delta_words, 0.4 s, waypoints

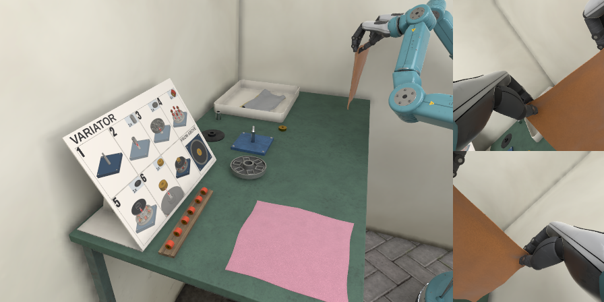R 595 265 1358, -34 87 37, -69 -49 53, 0, tips 14 38 125, 22 49 125, 3 47 126. L 477 265 1198, -29 87 41, 69 49 -54, 0, tips 14 -37 125, 18 -50 125, 4 -47 125. Base. Camera 565, 0 50 86, 100 0 0

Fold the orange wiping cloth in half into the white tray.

R right 0 tipaway 0t502519493i498489496m501494497 L up 1 tipaway 0t503481493i502513495m500505498 B500500500
